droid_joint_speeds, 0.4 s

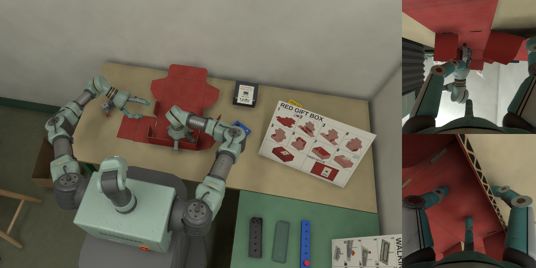R joints 78 17 -95 93 -133 97 106, 485 -27 777, 2 1 -100, -53 85 0, 85, tips 0 -51 147, 44 25 146, -44 25 147. L joints 64 40 -67 61 -80 96 4, 553 174 862, -14 -85 -52, 88 13 -45, 131, tips 0 103 133, 13 -8 147, -89 -51 134. Torso joints 313. Base. Camera -200 -277 2163, 47 10 -88, 21 -98 0

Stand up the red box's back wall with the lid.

[0.00, 0.00, 0.00, 0.00, 0.00, 0.00, 0.00, 0.36, 0.000, 0.000, 0.000, 0.000, 0.000, 0.000, 0.000, 0.000, 0.000, -0.03, -0.23, -0.04, -0.31, -0.01, -0.02, -0.15, 0.04, 0.000, 0.007, -0.004, 0.000, 0.000, 0.000, -0.007, -0.004, -0.005, 0.000, 0.000, 0.000, 0.000]
